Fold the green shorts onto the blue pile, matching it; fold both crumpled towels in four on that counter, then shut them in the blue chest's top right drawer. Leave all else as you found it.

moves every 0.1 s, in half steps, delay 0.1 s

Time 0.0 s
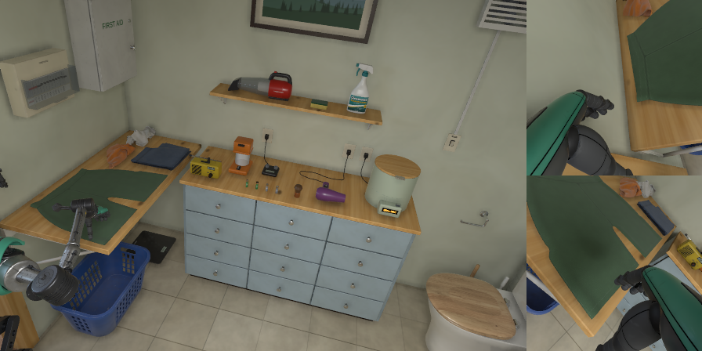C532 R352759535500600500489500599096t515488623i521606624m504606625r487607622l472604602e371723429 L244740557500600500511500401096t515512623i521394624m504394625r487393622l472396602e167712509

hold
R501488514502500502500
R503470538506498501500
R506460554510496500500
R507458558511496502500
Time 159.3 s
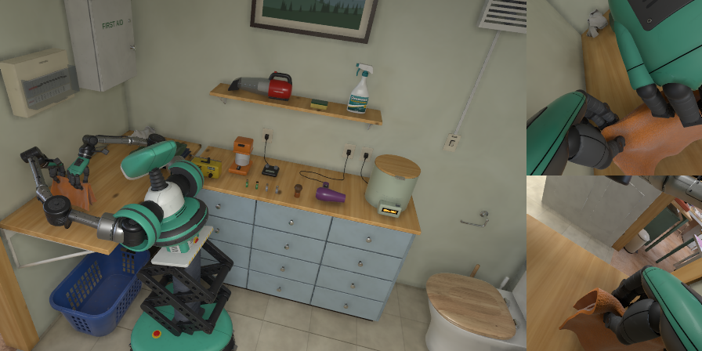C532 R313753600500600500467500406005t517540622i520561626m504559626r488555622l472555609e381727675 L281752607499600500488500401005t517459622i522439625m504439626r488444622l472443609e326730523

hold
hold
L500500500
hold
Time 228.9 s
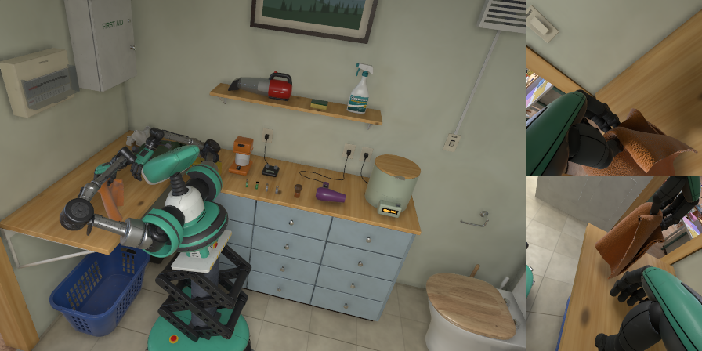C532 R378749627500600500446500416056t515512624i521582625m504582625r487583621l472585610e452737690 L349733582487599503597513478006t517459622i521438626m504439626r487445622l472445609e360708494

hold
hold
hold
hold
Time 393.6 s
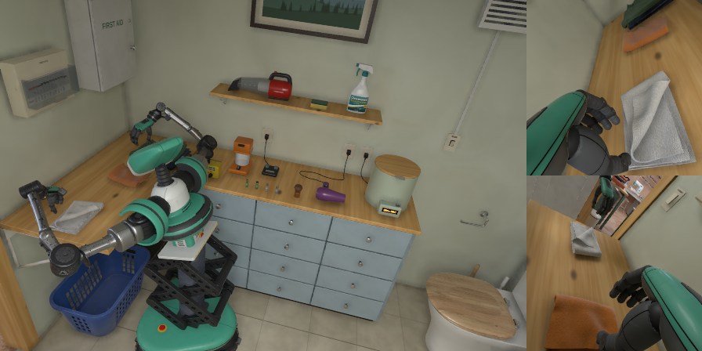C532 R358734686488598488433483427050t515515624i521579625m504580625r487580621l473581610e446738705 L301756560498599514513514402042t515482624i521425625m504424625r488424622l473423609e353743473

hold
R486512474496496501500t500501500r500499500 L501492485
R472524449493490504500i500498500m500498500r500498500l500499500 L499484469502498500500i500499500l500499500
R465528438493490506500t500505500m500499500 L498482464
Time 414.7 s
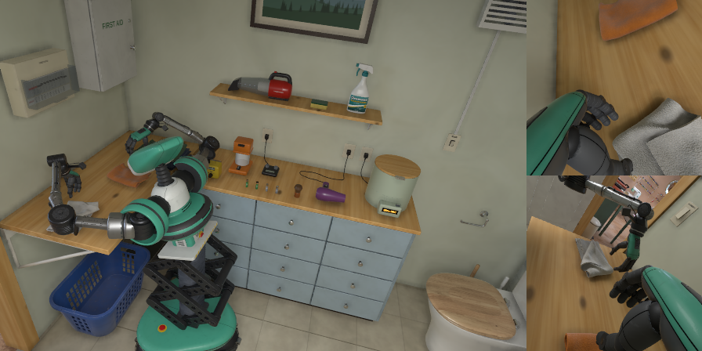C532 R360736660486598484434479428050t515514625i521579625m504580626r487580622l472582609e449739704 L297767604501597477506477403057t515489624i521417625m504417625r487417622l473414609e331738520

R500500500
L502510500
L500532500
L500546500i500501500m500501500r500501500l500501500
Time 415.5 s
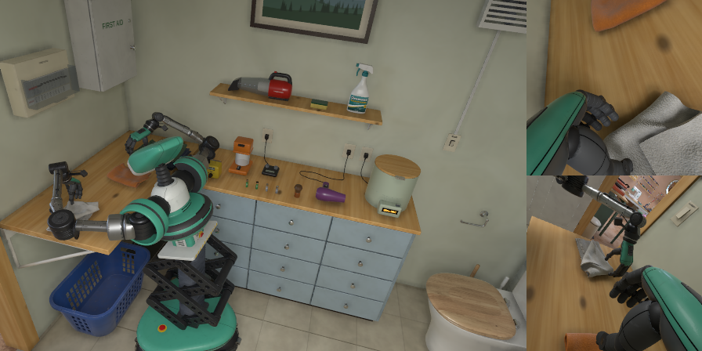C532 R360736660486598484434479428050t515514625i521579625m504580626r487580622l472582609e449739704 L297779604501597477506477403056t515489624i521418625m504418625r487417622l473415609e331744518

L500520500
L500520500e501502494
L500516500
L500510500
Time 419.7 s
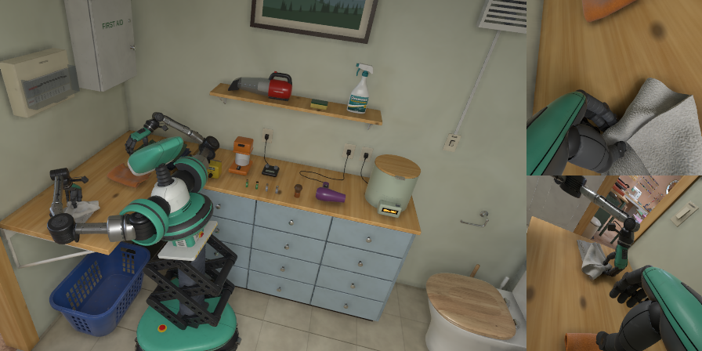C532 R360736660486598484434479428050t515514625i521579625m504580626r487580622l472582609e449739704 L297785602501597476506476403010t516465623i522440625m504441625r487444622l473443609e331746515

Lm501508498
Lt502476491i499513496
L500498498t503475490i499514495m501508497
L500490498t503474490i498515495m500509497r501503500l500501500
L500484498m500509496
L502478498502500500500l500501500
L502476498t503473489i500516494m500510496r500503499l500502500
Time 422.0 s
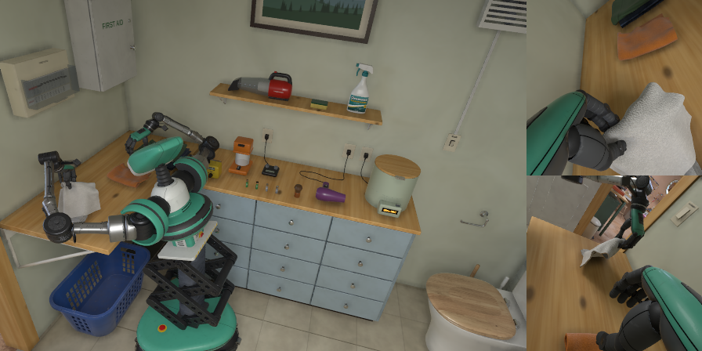C532 R360736660486598484434479428050t515514625i521579625m504580626r487580622l472582609e449739704 L301747594500600497508497400009t516464624i523440626m504441626r487446623l473447609e333736505

L509460496506498501500e506484490
L509460496506498501500
L509462496506496501500
L507462496506496501500
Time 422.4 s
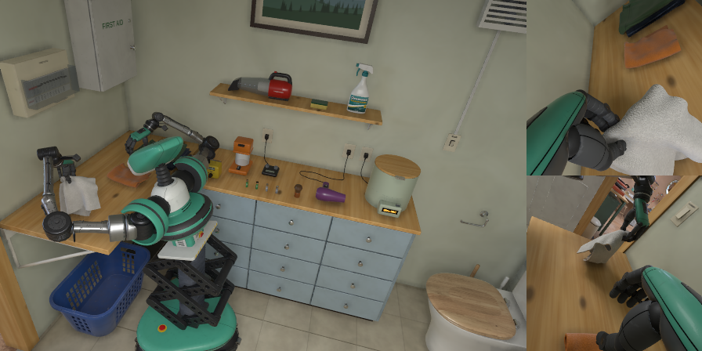C532 R360736660486598484434479428050t515514625i521579625m504580626r487580622l472582609e449739704 L303738593500600502510502401009t516464624i523440626m504441626r487446623l473447609e334733504

L507462496506498501500
L508462498506498501500
L508464498506496501500
L506478499
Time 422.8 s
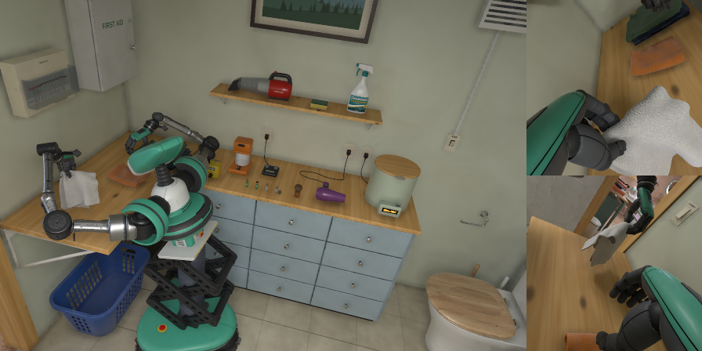C532 R360736660486598484434479428050t515514625i521579625m504580626r487580622l472582609e449739704 L304730593499600506512506401009t516464624i523439626m504441626r487446623l473447609e335730504

L502492498
hold
hold
hold
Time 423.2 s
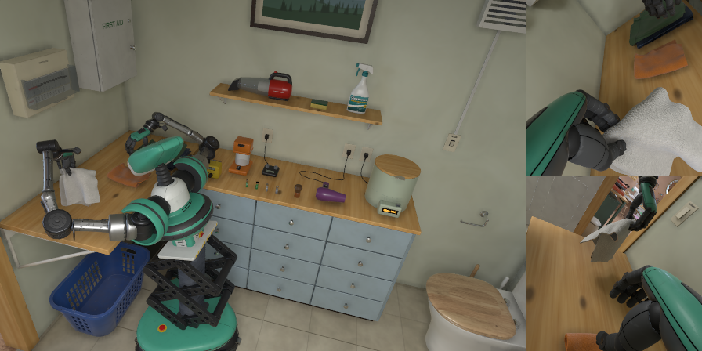C532 R360736660486598484434479428050t515514625i521579625m504580626r487580622l472582609e449739704 L304729593499600507513507401009t516464624i523439626m504441626r487446623l473447609e335730504

hold
hold
hold
hold
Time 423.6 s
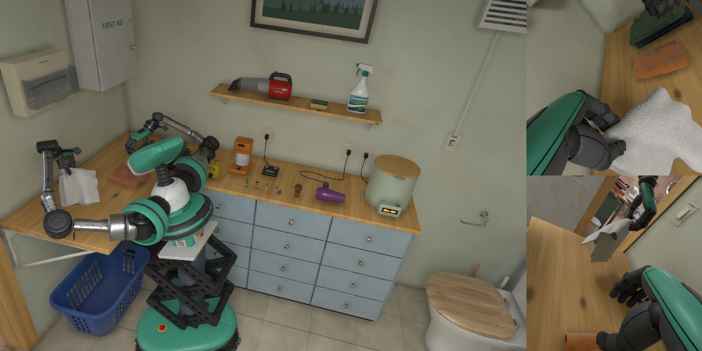C532 R360736660486598484434479428050t515514625i521579625m504580626r487580622l472582609e449739704 L304729593499600507513507401009t516464624i523439626m504441626r487446623l473447609e335730504

hold
hold
hold
hold
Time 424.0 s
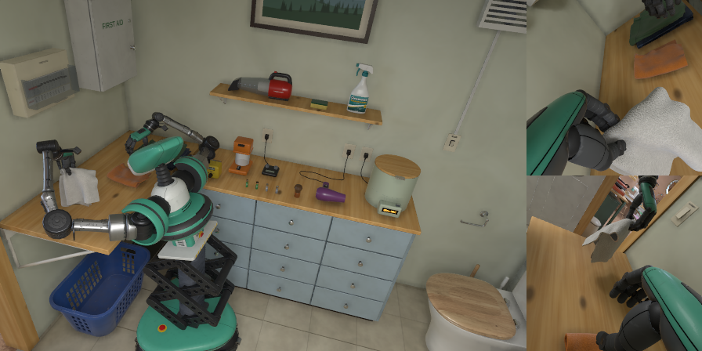C532 R360736660486598484434479428050t515514625i521579625m504580626r487580622l472582609e449739704 L304729593499600507513507401009t516464624i523439626m504441626r487446623l473447609e335730504

hold
hold
hold
hold
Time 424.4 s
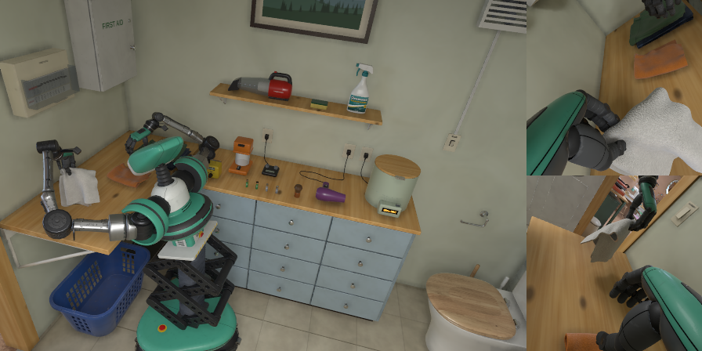C532 R360736660486598484434479428050t515514625i521579625m504580626r487580622l472582609e449739704 L304729593499600507513507401009t516464624i523439626m504441626r487446623l473447609e335730504

hold
hold
hold
hold
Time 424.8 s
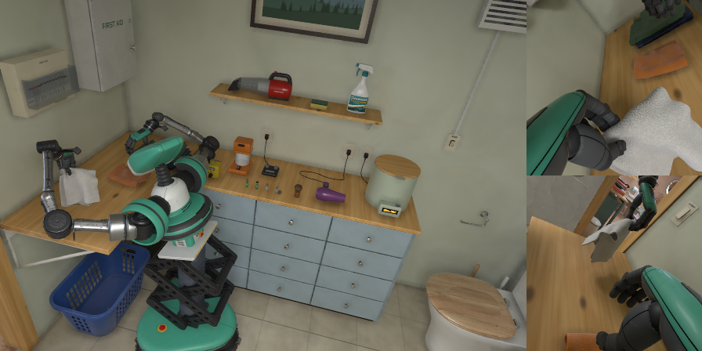C532 R360736660486598484434479428050t515514625i521579625m504580626r487580622l472582609e449739704 L304729593499600507513507401009t516464624i523439626m504441626r487446623l473447609e335730504

hold
hold
hold
hold
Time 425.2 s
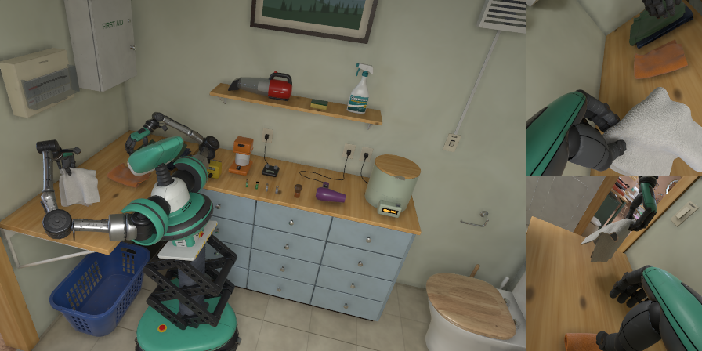C532 R360736660486598484434479428050t515514625i521579625m504580626r487580622l472582609e449739704 L304729593499600507513507401009t516464624i523439626m504441626r487446623l473447609e335730504

hold
hold
hold
hold
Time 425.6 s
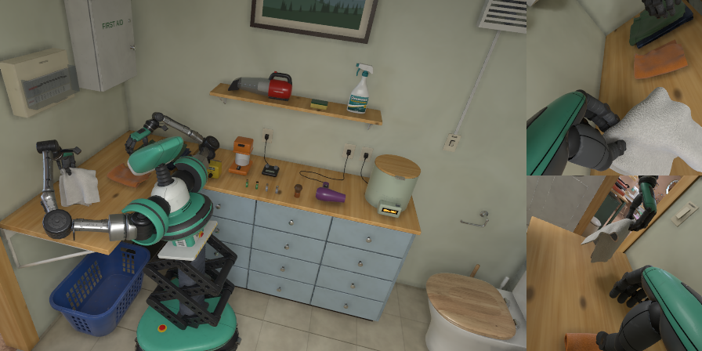C532 R360736660486598484434479428050t515514625i521579625m504580626r487580622l472582609e449739704 L304729593499600507513507401009t516464624i523439626m504441626r487446623l473447609e335730504

L512500497502486500500
L523500493502472502500
L528498489502468502500
L529498491502468502500e515490468
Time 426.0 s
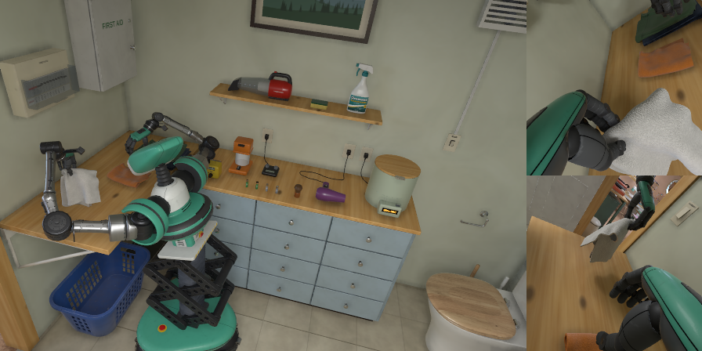C532 R360736660486598484434479428050t515514625i521579625m504580626r487580622l472582609e449739704 L308730592497600508529508405009t515464624i523440626m504441626r487446623l473447609e337730499

L529498491502468500500e516488470
L529498491502468500500e513490476
L531498491502468500500e514484480
L531500491502468502500e513484485
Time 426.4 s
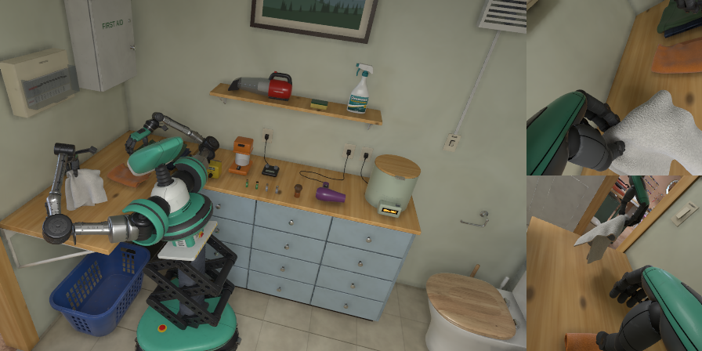C532 R360736660486598484434479428050t515514625i521579625m504580626r487580622l472582609e449739704 L314730590495600508551509415009t513464623i523440626m504440626r487446623l473447609e340727493

L533498490502468502500t505473489
L533500490500468500500
L535500490500470500500
L537500490500470500500
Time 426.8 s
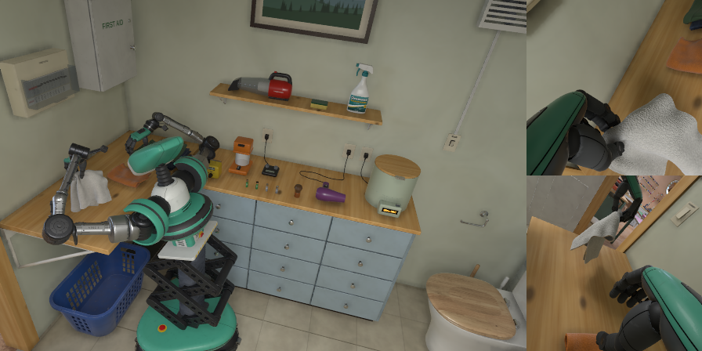C532 R360736660486598484434479428050t515514625i521579625m504580626r487580622l472582609e449739704 L321730588492599508570511429009t512464624i523441626m504440626r487446623l473447609e342724491

L540500487500470500500t506472488
L546500487500470500500i497517494m501512495
L546500487500470498500
L544502488498470498500r501507497
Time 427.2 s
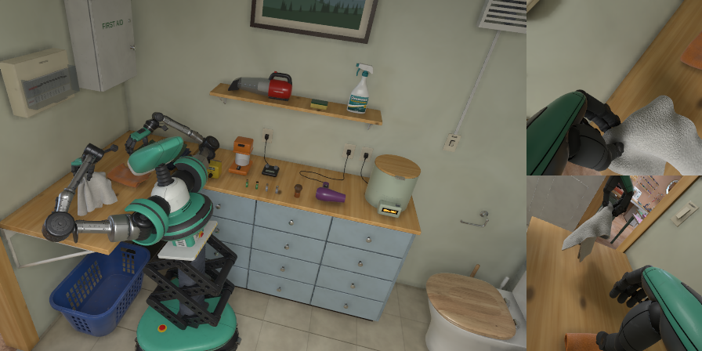C532 R360736660486598484434479428050t515514625i521579625m504580626r487580622l472582609e449739704 L330730585491599507582511445009t511464624i521442626m505440627r487445623l473447609e343720492

L540502489498470500500i499516493m500513495l500501500
L535502490500470500500t507471488e506470515
L525502494500470498500e511460514
L516504496500472498500e515458513
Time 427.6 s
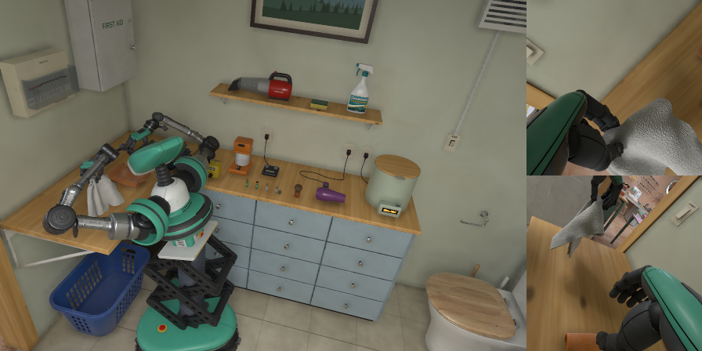C532 R360736660486598484434479428050t515514625i521579625m504580626r487580622l472582609e449739704 L338730583490599504593511465008t511465624i520443625m504441627r487447623l472447609e344713495

L508506498500480498500
L502512500
L496516501497496497500
L494522499
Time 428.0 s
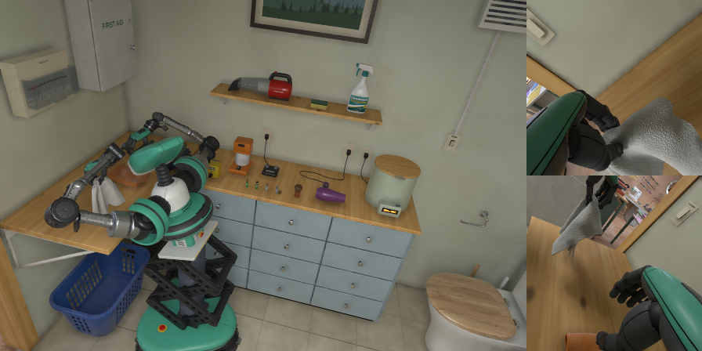C532 R360736660486598484434479428050t515514625i521579625m504580626r487580622l472582609e449739704 L339733583491600503597510476008t510465624i520443625m504441627r487447623l473448609e345710496

L496524501499496496500
L494524501
L488524503499498494500
L481522504498498492500
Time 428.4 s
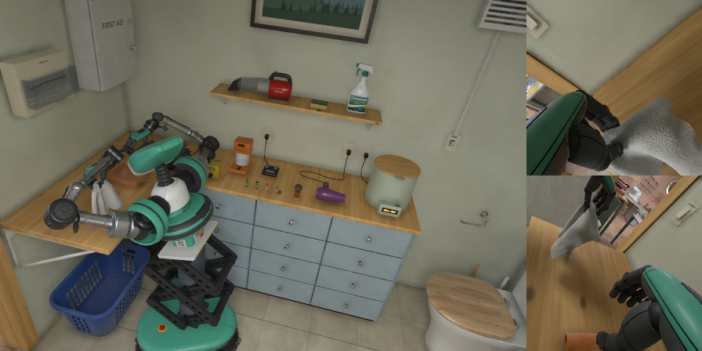C532 R360736660486598484434479428050t515514625i521579625m504580626r487580622l472582609e449739704 L338738583493600501597507478008t510465624i520443625m504441627r487447622l473448609e344713496

L471522507498500492500
L463524508498500492500
L459526509498500490500
L459526509498500490500e492514502
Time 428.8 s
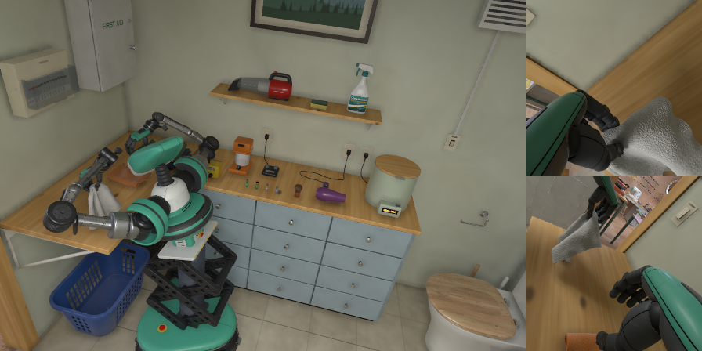C532 R360736660486598484434479428050t515514625i521579625m504580626r487580622l472582609e449739704 L331743584500600500598500478008t510466624i520444625m504442627r487447622l473448609e341717497

L459532509498500492500e494512501
L459534509500498492500
L457538510500498490500
L455542510498500490500
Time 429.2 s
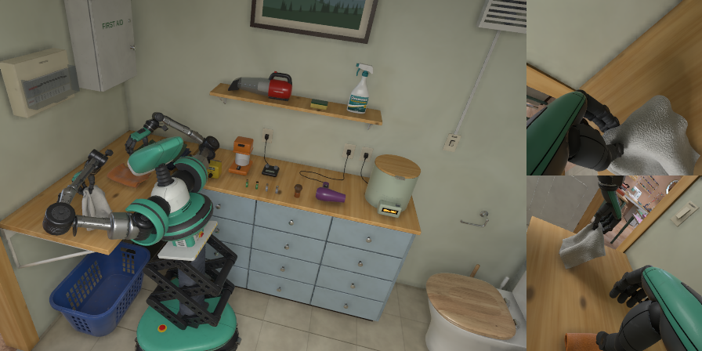C532 R360736660486598484434479428050t515514625i521579625m504580626r487580622l472582609e449739704 L322751587508600499597492478008t510466624i520444625m504442627r487448622l473448609e339720499

L455544510498500490500
L455544510498500490500
L455544510498500490500
L457546510498500492500
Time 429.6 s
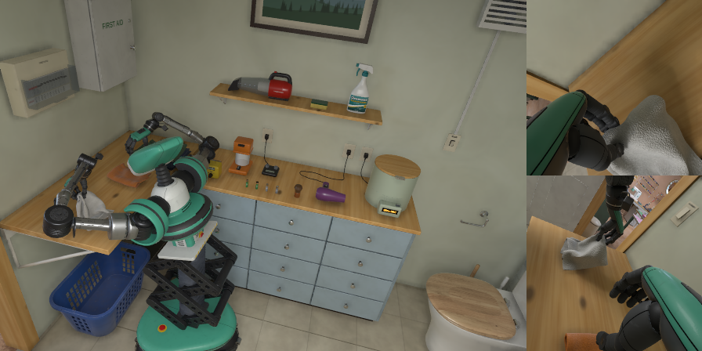C532 R360736660486598485434479428050t515514625i521579625m504580626r487580622l472582609e449739704 L312761589516599496596484478008t511466624i520444625m504442627r487448622l473448609e337725502

L457548510498498492500
L457546510500498492500t507469487
L459544509500500492500
L463540507498500492500
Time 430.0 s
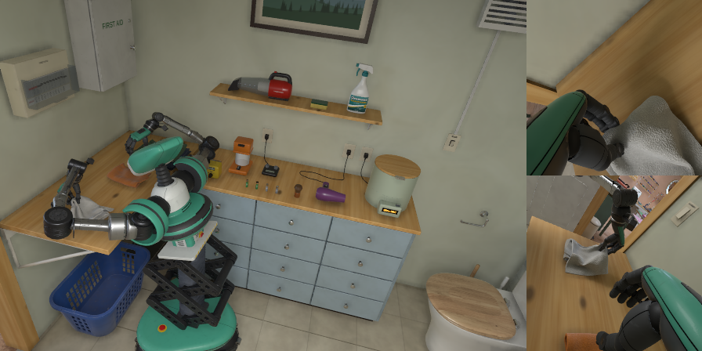C532 R360736660486598485434479428050t515514625i521579625m504580626r487580622l472582609e449739704 L302772591523597495595476479008t511466624i520444625m504443626r487448622l473448609e334730505

L467534508
L471530507500500498500
L473528506
L475524506
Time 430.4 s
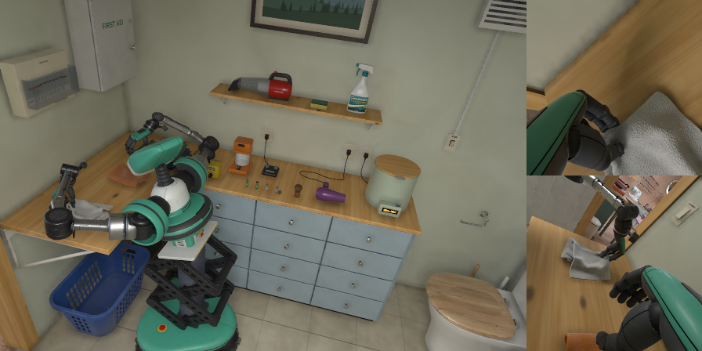C532 R360736660486598485434479428050t515514625i521579625m504580626r487580622l472582609e449739704 L295779593526596494594473478008t511466624i520444625m504443626r487448622l473448609e333734509

L477520505500498500500
L481516504500498498500
L488510503
hold
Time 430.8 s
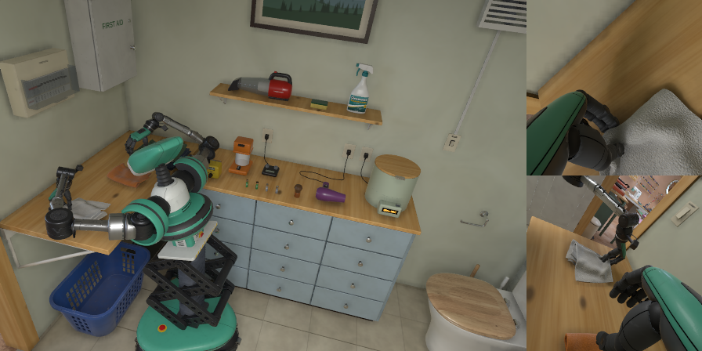C532 R360736660486598484434479428050t515514625i521579625m504580626r487580622l472582609e449739704 L291783593527596494594472479008t511466624i520444625m504443626r487448622l473448609e332736511

hold
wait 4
L500500498
hold
hold
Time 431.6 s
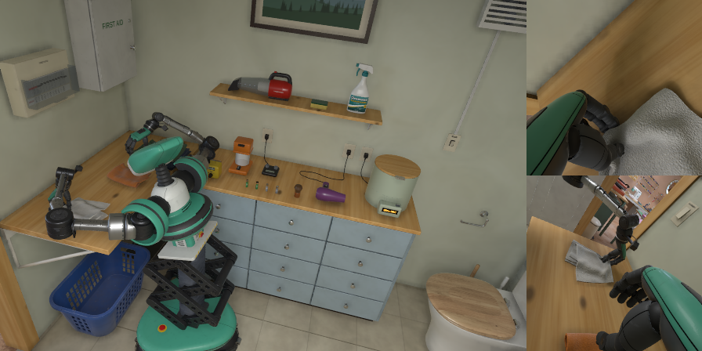C532 R360736660486598484434479428050t515514625i521579625m504580626r487580622l472582609e449739704 L291783593527596494594472479008t511466624i520444625m504443626r487448622l473448609e332736511

hold
R487510472502510500500t500501500m500499500r500499500l500499500
R477520446503518497500i500499500
R473522436503522495500
